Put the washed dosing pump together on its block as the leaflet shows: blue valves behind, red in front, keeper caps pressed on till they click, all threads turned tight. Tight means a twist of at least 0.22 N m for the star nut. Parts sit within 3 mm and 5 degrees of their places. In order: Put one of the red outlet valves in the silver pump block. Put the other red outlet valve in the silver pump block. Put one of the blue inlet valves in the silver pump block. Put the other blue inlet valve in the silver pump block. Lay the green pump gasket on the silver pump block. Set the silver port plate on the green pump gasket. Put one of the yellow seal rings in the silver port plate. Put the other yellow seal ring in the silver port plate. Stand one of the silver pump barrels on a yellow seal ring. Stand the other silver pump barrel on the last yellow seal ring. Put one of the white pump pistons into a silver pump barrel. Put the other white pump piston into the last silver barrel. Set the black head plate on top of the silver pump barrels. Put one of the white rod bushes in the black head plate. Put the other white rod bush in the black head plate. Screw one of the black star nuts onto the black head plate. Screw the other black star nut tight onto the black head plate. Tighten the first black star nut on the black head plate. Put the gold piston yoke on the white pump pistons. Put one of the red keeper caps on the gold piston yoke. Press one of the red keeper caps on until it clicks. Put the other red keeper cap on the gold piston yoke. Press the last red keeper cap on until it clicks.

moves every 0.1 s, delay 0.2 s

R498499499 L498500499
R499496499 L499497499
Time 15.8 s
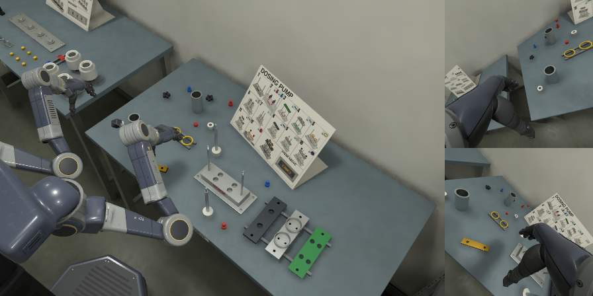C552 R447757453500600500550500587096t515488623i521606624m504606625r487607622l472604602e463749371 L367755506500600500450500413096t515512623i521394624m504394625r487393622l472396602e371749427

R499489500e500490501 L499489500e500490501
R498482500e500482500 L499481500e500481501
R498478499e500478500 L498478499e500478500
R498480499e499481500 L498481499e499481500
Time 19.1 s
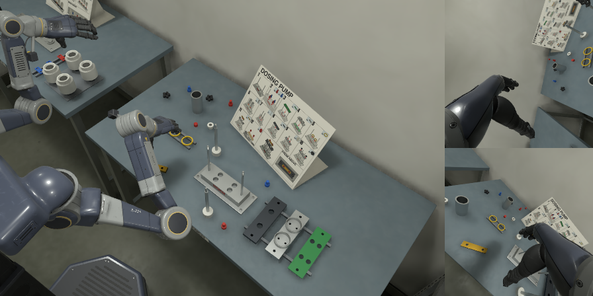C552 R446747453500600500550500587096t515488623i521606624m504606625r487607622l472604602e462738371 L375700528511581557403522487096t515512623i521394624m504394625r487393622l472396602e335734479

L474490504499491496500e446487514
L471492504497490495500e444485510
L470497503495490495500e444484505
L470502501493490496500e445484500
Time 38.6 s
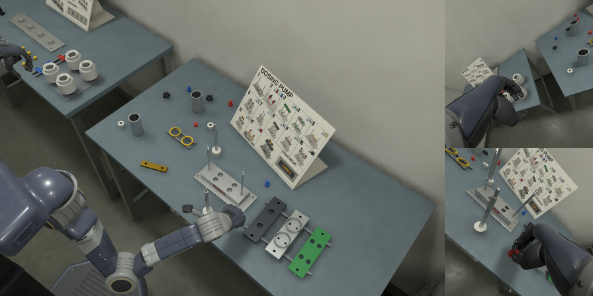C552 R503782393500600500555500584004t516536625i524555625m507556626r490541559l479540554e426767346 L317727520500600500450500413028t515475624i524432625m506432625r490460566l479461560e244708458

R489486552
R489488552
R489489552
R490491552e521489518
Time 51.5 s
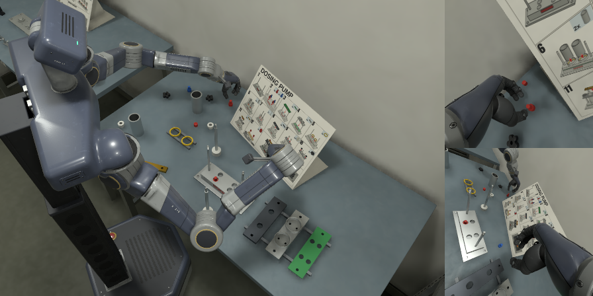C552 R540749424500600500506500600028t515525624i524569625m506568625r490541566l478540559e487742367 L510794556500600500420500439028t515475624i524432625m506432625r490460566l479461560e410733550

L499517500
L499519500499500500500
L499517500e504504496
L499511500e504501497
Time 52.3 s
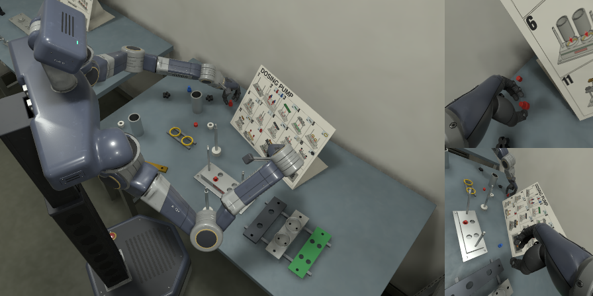C552 R540749424500600500506500600028t515525624i524569625m506568625r490541566l478540559e487741367 L510804557500600499421499439028t515475624i524432625m506432625r490460566l479461560e411736547

Lt500495500i500504500m500504500
L499499500t500494500i500505500m500505500
Lt500494500i500505500m500505500
Lt500495500i500505500m500505500
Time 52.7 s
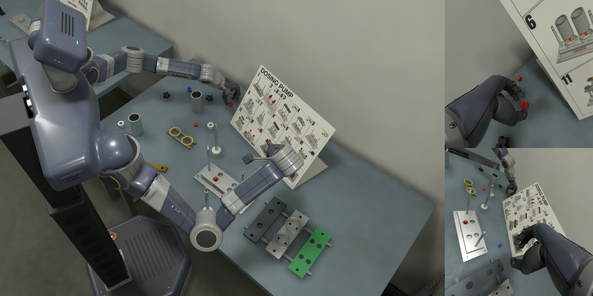C552 R539749424500600500506500600028t515525624i524569625m506568625r490541566l478540559e487741367 L510804556500600499421499439024t515473625i524434625m506434625r490460566l479461560e411736547

Lt500496500i500505500m500505500
Lt500496500i500505500m500505500
Lt500495500i500505500m500505500
Lt500495500i500505500m500505500
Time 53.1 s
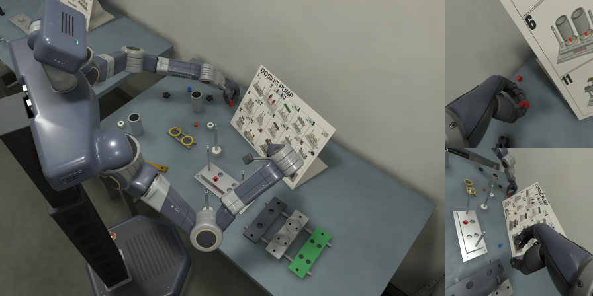C552 R540749424500600500506500600028t515525624i524569625m506568625r490541566l478540559e487741367 L510804556500600499421499439011t515466625i524440626m506440625r490460566l479461560e411736547

Lt500497500i500506500m500506500
Lt500498499i500502499m500502499
Lt500493498i499502499m500502498r500500499l500500499
Lt501488496i499503498m500503497r500500497l500500497
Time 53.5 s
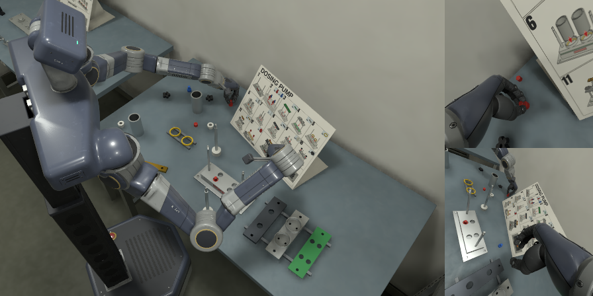C552 R539749424500600500506500600028t515525624i524569625m506568625r490541566l478540559e487741367 L510804556500600499421500439005t515465625i524445626m506445627r490460566l479461560e411736547

Lm500504498l501500497
Li499505498m500505498r500500497
Lr500500497l501499497
Lt500491497r500500497
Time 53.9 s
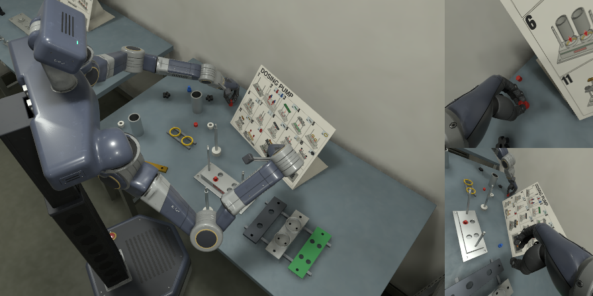C552 R540749424500600500506500600028t515525624i524569625m506568625r490541566l478540559e487741367 L510804556500600499421499439003t516462624i524444625m506444626r490460564l479461557e411736547

hold
L499498500m499506497r500500497l500500498
L499491500
L499482500
L499470500500502500500m500505498r500499498l500499498
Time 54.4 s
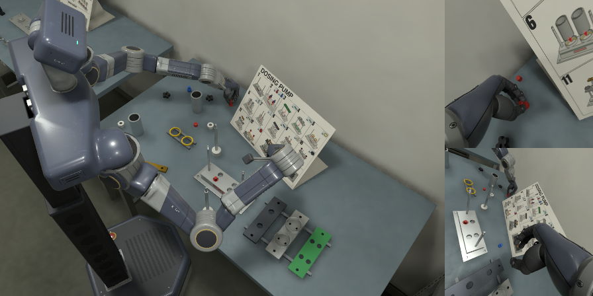C552 R540749424500600500506500600028t515525624i524569625m506568625r490541566l478540559e487741367 L510804556500600499421499439003t515462624i524445625m506444626r490460560l479460554e411736547

L499460499500504500500e499483510
L498453495500504500500e498478512
L498451489500505500500r500499499l500499499e499479510
L498458479500506500500e502484506
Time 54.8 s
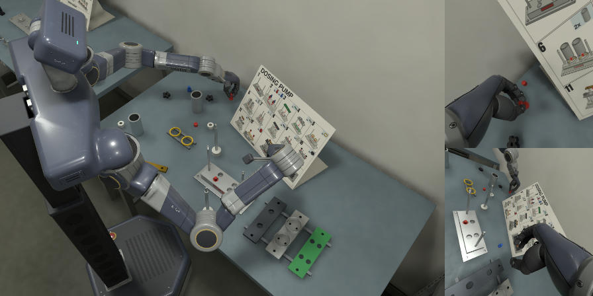C552 R540749424500600500506500600028t515525624i524569625m506568625r490541566l478540559e487741367 L510794556500600500419500441003t515462624i524445625m506444625r490460558l479459552e409732550

L498468468500506500500e505488503
L498480457500505500500r499499499e509494499
L499489450500505500500e513498495
L498495447500505500500e515501493
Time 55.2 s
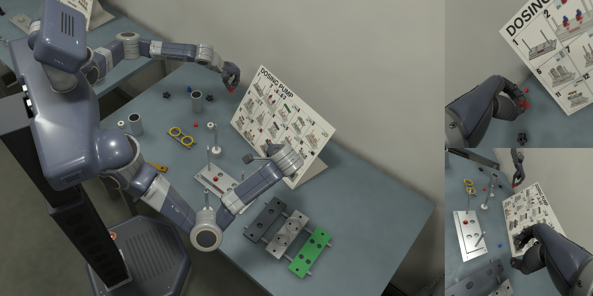C552 R539749424500600500506500600028t515525624i524569625m506568625r490541566l478540559e487742367 L509774548500600500414500448003t515462624i524445625m506444626r490459557l478458551e409725554

L498497447500505500500e517502491
L498498447499505500500e520502489
L498498448500505500500e521501488
L497498447500505500500e523501486
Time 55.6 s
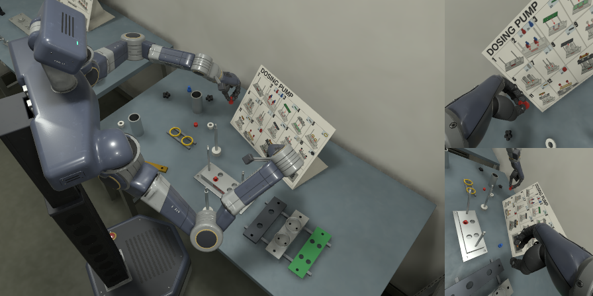C552 R540749424500600500506500600028t515525624i524569625m506568625r490541566l478540559e487742367 L509771528501600500411501454003t515462624i524445625m506444626r490458556l478458551e415725551

L497497447500505500500e525501483
L497498447500504501500e526500481
L498498448499504501500e527500478
L498498448499505500500e526500477
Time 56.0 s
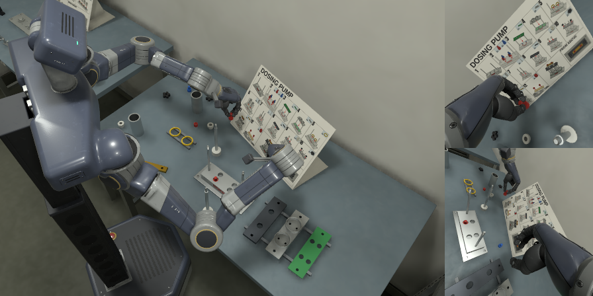C552 R540749424500600500506500600028t515525624i524569625m506568625r490541566l478540559e487742367 L508770502500600500408501461003t515462624i524445625m506444626r490458556l478458551e424725545

L498497448500505500500e526499474
L497497448500505500500e526498471
L497497448500505499500e525498469
L497498448500505499500e524498467
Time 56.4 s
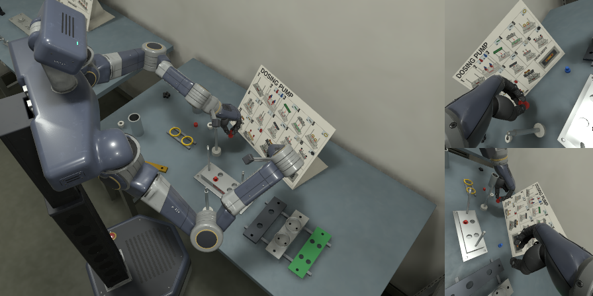C552 R540749424500600500506500600028t515525624i524569625m506568625r490541566l478540559e487741367 L507770479500600500405500468003t515462624i524445625m506444626r490458556l478458551e436725535

L497498448500505500500e522498465
L497502449499505500500e519499464
L497508452499505500500
L498518460500505500500
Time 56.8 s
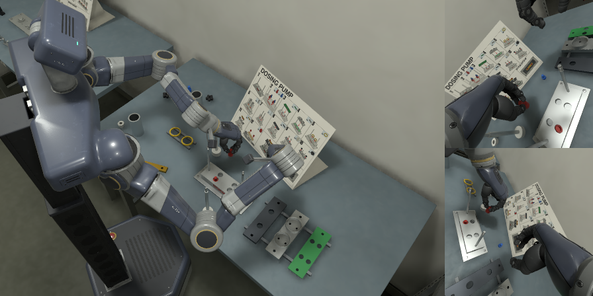C552 R540749424500600500506500600028t515525624i524569625m506568625r490541566l478540559e487742367 L507769456500600500403500475003t515462624i524445625m506444626r490458556l478458551e446724521

L498528470500506499500
L498536482500505499500e498514487
L498538492500504500500e496514493
L498530498499503500500e495513497
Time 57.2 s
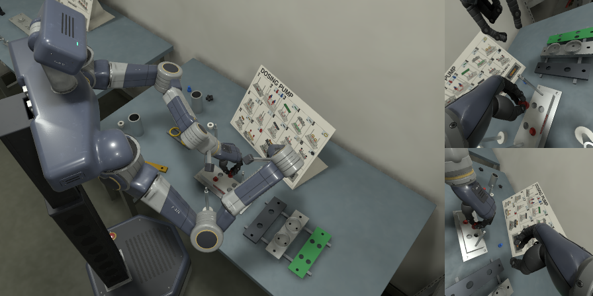C552 R540749424500600500506500600028t515525624i524569625m506568625r490541566l478540559e487742367 L506776438500600500401500483003t515462624i524445625m506444626r490458556l478458551e450727507

L498520500e496509499
L499509501
hold
hold
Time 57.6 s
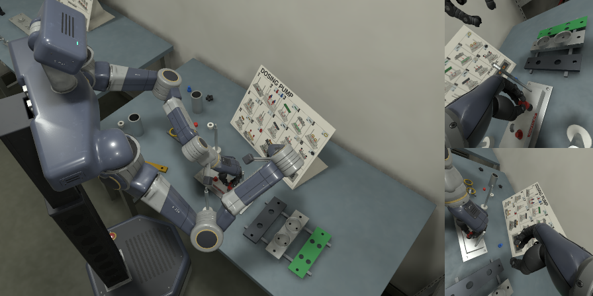C552 R540749424500600500506500600028t515525624i524569625m506568625r490541566l478540559e487741367 L506790436500600500401500487003t515462624i524445625m506444626r490458556l478458551e449732506

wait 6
L498499501
hold
hold
hold
L498501501500500499500
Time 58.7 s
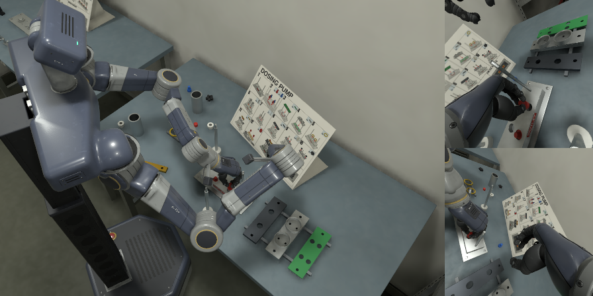C552 R540749424500600500506500600028t515525624i524569625m506568625r490541566l478540559e487741367 L506790436500600500401500487003t515462624i524445625m506444626r490458556l478458551e448732506

L497502502
L497506502
L498509501
L498511501
L498511500
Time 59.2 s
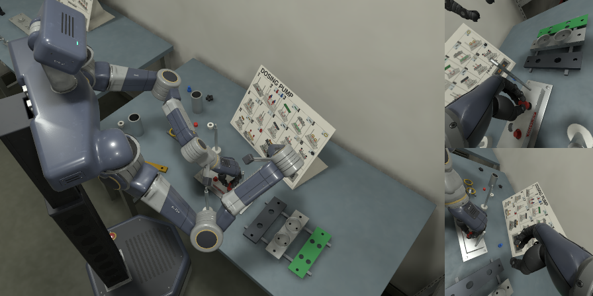C552 R540749424500600500506500600028t515525624i524569625m506568625r490541566l478540559e487741367 L505792437501600500401501487003t515462624i524445625m506444626r490458556l478458551e448733506

L499511500
L499509501
L498505501
hold
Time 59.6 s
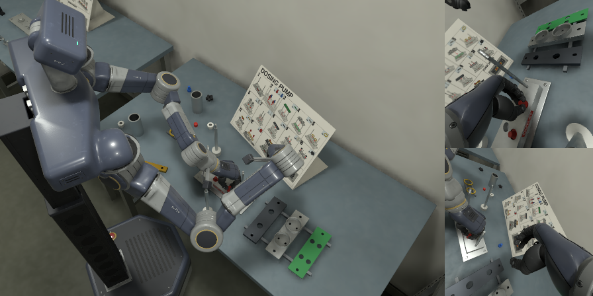C552 R540749424500600500506500600028t515525624i524569625m506568625r490541566l478540559e487741367 L505797437501600500401500487003t515462624i524445625m506444626r490458556l478458551e447735505

Lt500493498r500499500
Lt500495499i499504499r500499501l500501501
Lt500496499i499503499m500504498r500500501
Lt500498500i500501500m500501500l501500500
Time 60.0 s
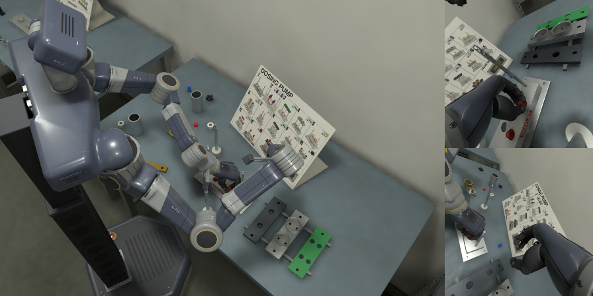C552 R540749424500600500506500600028t515525624i524569625m506568625r490541566l478540559e487741367 L505798437501600500401501487003t516462624i524445625m506444626r490458556l478458551e446736505

Lt500500499i500499500m500499500r500501499l500499499
Lt500501500i500497500m500497500r500500499
Lt500503500i500496500m500496500
Lt500504500i500496500m500496500
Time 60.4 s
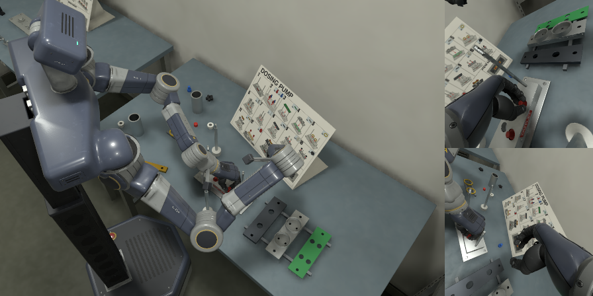C552 R540749424500600500506500600028t515525624i524569625m506568625r490541566l478540559e487741367 L505798437501600500401501487005t516464625i525444626m506443626r490458557l478458551e446736505

Lt500508500i500491500m500492500r500501504l500500503
Ll501501503
Li499495500r500502507l501502506
Lr500501505l501501503
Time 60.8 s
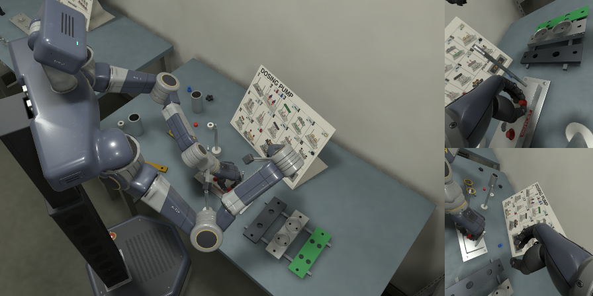C552 R540749424500600500506500600028t515525624i524569625m506568625r490541566l478540559e487741367 L505799437501600500401501487015t516468625i524438626m506438626r490458557l478458551e446736505

Lr500500504l501502504
Lr500500502l501501503
R498500501 Lr500500502
R499506504500498500500 Ll500500502
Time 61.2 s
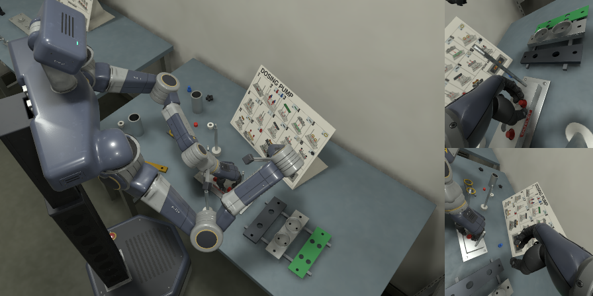C552 R540749424500600500506500600028t515525624i524569625m506568625r490541566l478540559e487741367 L505798437501600500401501487024t515472625i523433626m506433626r490460564l479460557e446736505

R500514508500496500500 Ll500500501
R501526514500494500500
R501536519500492500500 L499498501
R502542523500490499500 L499491501
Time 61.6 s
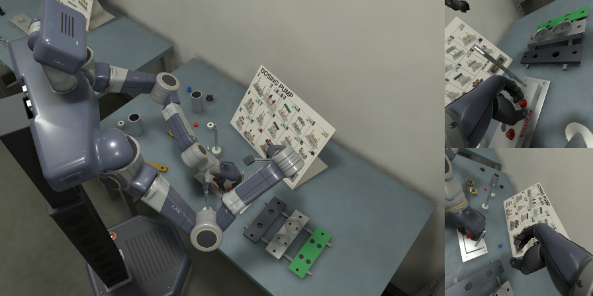C552 R540752426500600500503500600028t515525624i524569625m506568625r490541566l478540559e487742368 L505798437501600500401501487024t515472625i523433626m506433626r490460566l479461559e446736505

R502544524500489499500 L499481501e504491503
R502546524500489500500 L499468502e506485506
R502546524500489500500 L499458505e506482510
R502543523500490499500 L500457514e503482516
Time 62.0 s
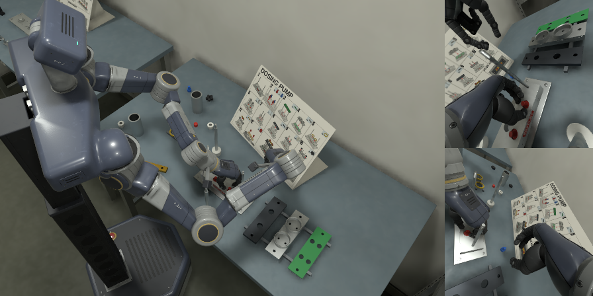C552 R541770435500600500489500599028t515525624i524569625m506568625r490541566l478540559e486747374 L505795437501600500401501487024t515472625i523433626m506433626r490460566l479461560e447734506

R502537520500492499500 L501461525e499484523
R500527515500494499500 L502473537e492489531
R499516510500496499500 L503484547e485494537
R499507505500498499500 L504493553e479498539
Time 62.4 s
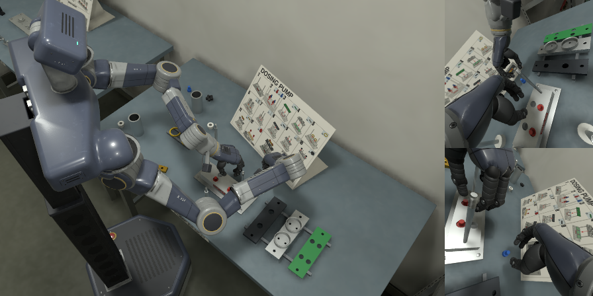C552 R543789444499600500474500597028t515525624i524569625m506568625r490541566l478540559e488747383 L506777443501600500401501487024t515472625i523433626m506433626r490460566l479461560e448727513

L503498554e476499538
L504500554e474500535
L504500554e473500532
L504501555e473499529
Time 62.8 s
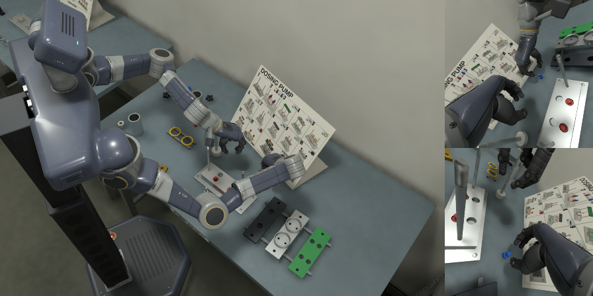C552 R543794447500600500470500595028t515525625i524569625m506568625r490541566l478540559e489747385 L508773465501600500401501487024t515472625i523433626m506433626r490460566l479461560e440725529

L504500555e474498525
L504500555e474498522
L504500554e475496520
L500500555500500500500
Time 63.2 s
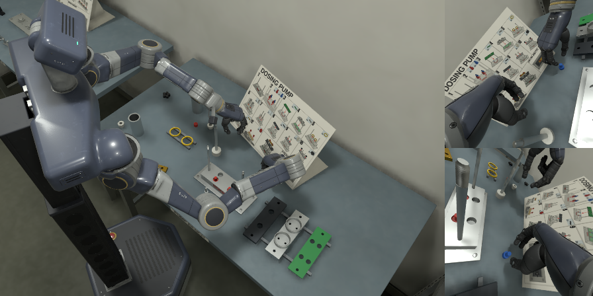C552 R543794447500600500470500595028t515525625i524569625m506568625r490541566l478540559e489747385 L511774488500600500401500487024t515472625i523433626m506433626r490460566l479461560e428725542

L494500554
L487500552
L479500550e466499516
L472499547e461497516
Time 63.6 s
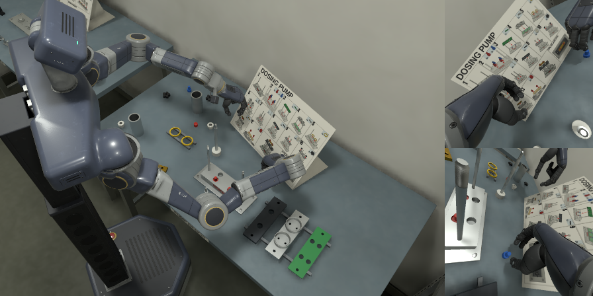C552 R543794447500600500470500596028t515525624i524569625m506568625r490541566l478540559e488747385 L511774512500600499401500487024t515472625i523433626m506433626r490460566l479461560e417724550

L467500544e458499513
L464500541e457501509
L463500540e457501506
L462500540e459499504
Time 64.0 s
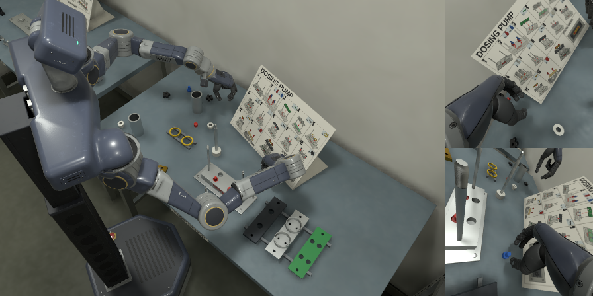C552 R543794447500600500470500595028t515525624i524569625m506568625r490541566l478540559e488747385 L500774533501600499401501487024t515472625i523433626m506433626r490460566l479461560e399724557

L463501540e461499501
L463500540e463498499
L463500541
L463502541
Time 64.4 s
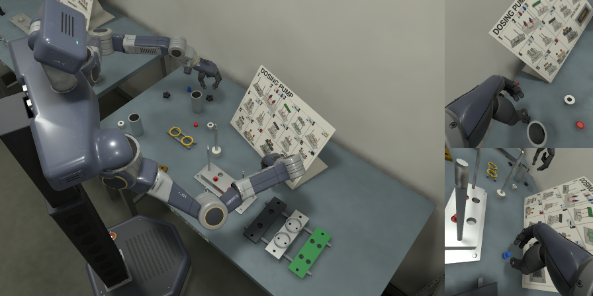C552 R543794447500600500470500596028t515525624i524569625m506568625r490541566l478540559e489747385 L485774551501600499401501487024t515472625i523433626m506433626r490460566l479461560e380724559

L464505539
L468514534e480505493
L474524529
L482533519
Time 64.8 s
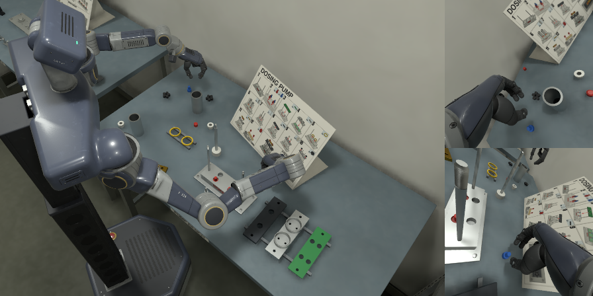C552 R543794447500600500470500596028t515525624i524569625m506568625r490541566l478540559e489747385 L469776569501600499401501487024t515472625i523433626m506433626r490460566l479461560e365725557

L489537510
L495531504
L498521500
L499510498
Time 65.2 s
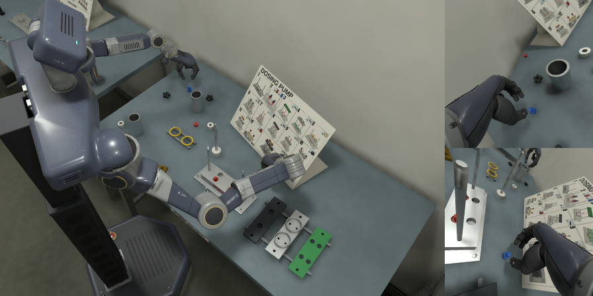C552 R543794447500600500470500596028t515525625i524569625m506568625r490541566l478540559e489747385 L461789579501600499401500487024t515472625i523433626m506433626r490460566l479461560e361732553

hold
hold
hold
hold
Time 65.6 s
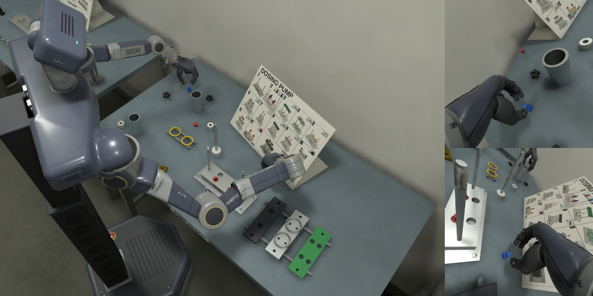C552 R543794447500600500470500595028t515525624i524569625m506568625r490541566l478540559e489747385 L460795579501600499401500487024t515472625i523433626m506433626r490460566l479461560e362735551

hold
L501498499
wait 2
L499500498
hold
R499500499 L499499499
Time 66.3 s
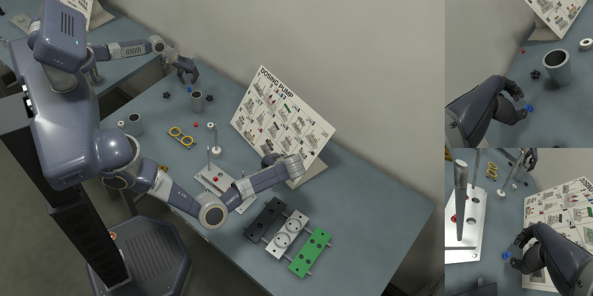C552 R543794447500600500470500596028t515525624i524569625m506568625r490541566l478540559e489747385 L461795579500600499401500487024t515472625i523433626m506433626r490460566l479461560e362735551

R499505499
R499511499
R499516499
R499519498501500501500
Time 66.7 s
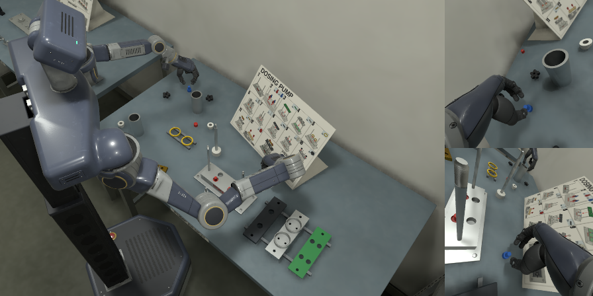C552 R543795447500600500470500595028t515525624i524569625m506568625r490541566l478540559e488747385 L461795579501600499401500487024t515472625i523433626m506433626r490460566l479461560e362735551

R499516498
R499511499
R498505500
hold
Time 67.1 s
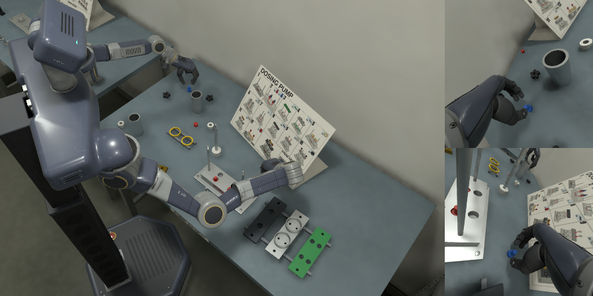C552 R543802447499600501470499595028t515525624i524569625m506568625r490541566l478540559e488748387 L461795579501600499401500487024t515472625i523433626m506433626r490460566l479461560e362735551

R499500499
hold
Rt500505500i500496500m500496500
Rt500506500i500495500m500495500
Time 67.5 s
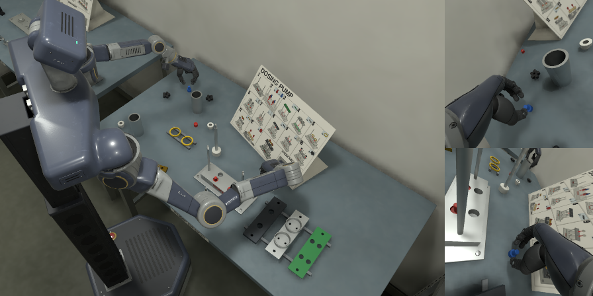C552 R543804447499600501470499595028t515525625i524569625m506568625r490541566l478540559e487749387 L461795579501600499401500487024t515472625i523433626m506433626r490460566l479461560e362735551

Rt500506500i500495500
Rt500505500i500495500m500495500
Rt500504500i500495500m500495500
Rt500505500i500494500m500495500
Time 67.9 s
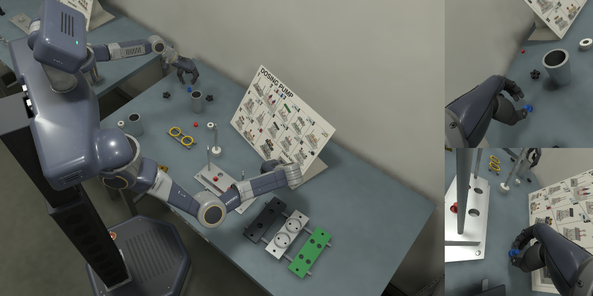C552 R543804447499600501470499595019t515531625i524564625m506564625r490541566l478540559e487749387 L461795579501600499401500487024t515472625i523433626m506433626r490460566l479461560e362735551

Rt500505500i500494500m500495500
Rt500505500i500494500m500495500
Rt500501500i499494500m500499500
Rt500503499i499498499m500499499
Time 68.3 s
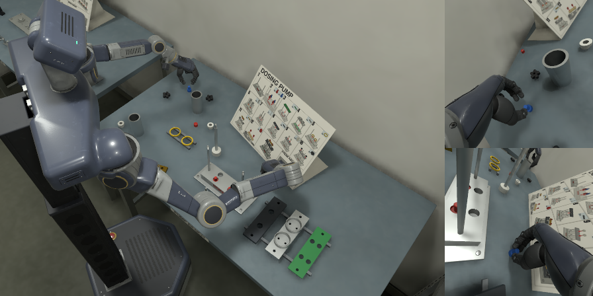C552 R543804447499600501470499595007t515536625i524557626m506558625r490541566l478540559e487749387 L461795579501600499401500487024t515472625i523433626m506433626r490460566l479461560e362735551

Rt500508497i499497498m500497498r500500499
Rr500500497l501500497
hold
Rr500500497
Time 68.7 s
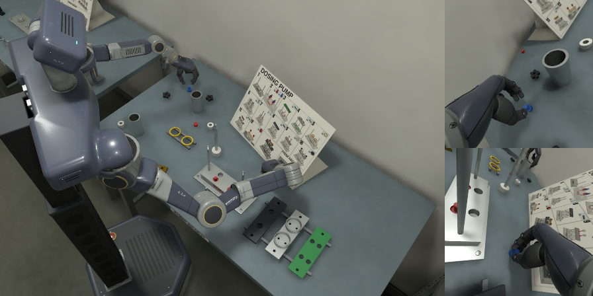C552 R543804447499600501470499595005t515537625i524555626m506557625r490541566l478540559e487749387 L461795579501600499401500487024t515472625i523433626m506433626r490460566l479461560e362735551

Rr500500497l500500498
hold
hold
R499492499t501506498r500501498l500501498 Lt500502500i500498500m500498500
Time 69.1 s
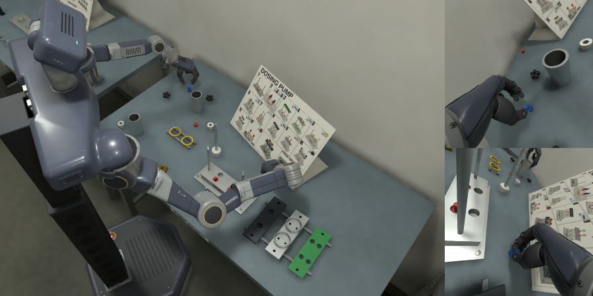C552 R543804447499600501470499595004t515537624i524555625m507557625r490540562l479540556e487749387 L461795579501600499401500487024t515472625i523433626m506433626r490460566l479461560e362735551

R498484499500501499500
R490477500500504499500
R478474502500506500500e488510484
R467474504500507500500
